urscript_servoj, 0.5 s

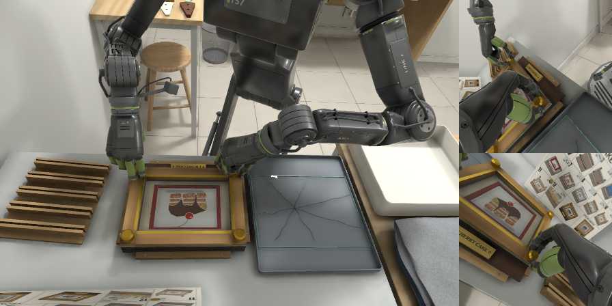R joints 23 28 -33 111 32 -76 11, 465 -122 856, -1 0 -100, 86 50 -1, 15, tips 10 31 124, 24 61 124, 6 62 124, -10 40 60, -21 40 55. L joints 30 41 -48 115 66 -68 -28, 366 86 857, 0 0 -100, -18 98 0, 17, tips 16 -31 124, 24 -64 125, 6 -62 125, -10 -40 61, -21 -39 55. Torso joints 457. Base. Camera 828 210 1452, -64 -20 -75, -39 92 9
servoj([0.3950, 0.4971, -0.5707, 1.9306, 0.5554, -1.3183, 0.1851]) # right
rq_move(214) # right
set_thumb([0.010, 0.031, 0.124]) # right
set_index([0.024, 0.061, 0.124]) # right
set_middle([0.006, 0.062, 0.124]) # right
set_ring([-0.010, 0.040, 0.060]) # right
set_little([-0.021, 0.040, 0.055]) # right
servoj([0.5201, 0.7136, -0.8360, 2.0150, 1.1570, -1.1917, -0.4819]) # left
rq_move(211) # left
set_thumb([0.016, -0.031, 0.124]) # left
set_index([0.024, -0.064, 0.125]) # left
set_middle([0.006, -0.062, 0.125]) # left
set_ring([-0.010, -0.040, 0.061]) # left
set_little([-0.021, -0.039, 0.055]) # left
set_torso([0.457])
set_base([0.000, 0.000, 0.0000])

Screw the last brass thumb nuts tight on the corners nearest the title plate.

servoj([0.3363, 0.3365, -0.5805, 1.9885, 0.1002, -1.5432, 0.6458]) # right
rq_move(254) # right
set_thumb([0.012, 0.047, 0.119]) # right
set_index([0.023, 0.056, 0.123]) # right
set_middle([0.006, 0.055, 0.122]) # right
set_ring([-0.010, 0.041, 0.057]) # right
set_little([-0.021, 0.041, 0.052]) # right
servoj([0.6755, 0.6448, -0.9182, 1.8138, 1.4698, -1.3760, -1.0300]) # left
rq_move(252) # left
set_thumb([0.015, -0.046, 0.119]) # left
set_index([0.023, -0.055, 0.123]) # left
set_middle([0.006, -0.056, 0.122]) # left
set_ring([-0.010, -0.041, 0.057]) # left
set_little([-0.020, -0.040, 0.053]) # left
set_base([0.000, 0.000, 0.0007])
